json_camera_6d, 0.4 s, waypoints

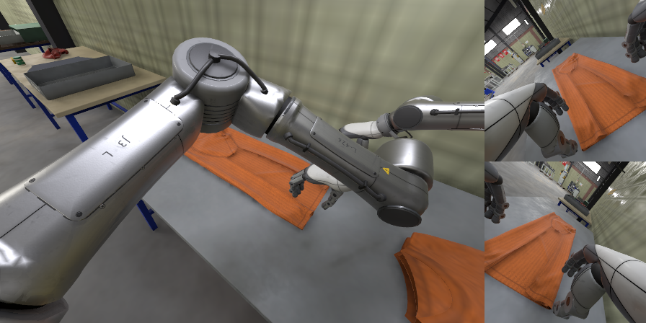R 330 -16 656, -4 71 70, -76 -47 44, 59, tips 12 13 134, 25 88 135, 6 89 135, -12 89 132. L 192 93 536, -4 71 70, 76 47 -44, 59, tips 12 -13 134, 25 -89 135, 7 -89 135, -11 -89 131. Base. Head 0 42. Camera 1363, 0 -74 -67
{"right": {"position": [0.330, -0.016, 0.656], "rotation": [-0.647, 0.515, -0.563, -0.762, -0.474, 0.442], "gripper": 0.059, "thumb": [0.012, 0.013, 0.134], "index": [0.025, 0.088, 0.135], "middle": [0.006, 0.089, 0.135], "ring": [-0.012, 0.089, 0.132]}, "left": {"position": [0.192, 0.093, 0.536], "rotation": [0.647, -0.516, 0.562, 0.762, 0.474, -0.441], "gripper": 0.059, "thumb": [0.012, -0.013, 0.134], "index": [0.025, -0.089, 0.135], "middle": [0.007, -0.089, 0.135], "ring": [-0.011, -0.089, 0.131]}, "base": [0.000, 0.000, 0.000], "head": [0.000, 0.735]}

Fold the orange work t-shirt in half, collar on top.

{"right": {"position": [0.309, 0.060, 0.738], "rotation": [-0.640, 0.520, -0.565, -0.767, -0.472, 0.434], "gripper": 0.059, "thumb": [0.013, 0.013, 0.134], "index": [0.024, 0.088, 0.135], "middle": [0.006, 0.089, 0.135], "ring": [-0.012, 0.089, 0.132]}, "left": {"position": [0.177, 0.169, 0.620], "rotation": [0.640, -0.518, 0.568, 0.767, 0.471, -0.436], "gripper": 0.059, "thumb": [0.012, -0.013, 0.134], "index": [0.025, -0.089, 0.135], "middle": [0.006, -0.089, 0.135], "ring": [-0.011, -0.090, 0.131]}, "base": [0.000, 0.000, 0.000], "head": [0.000, 0.734]}
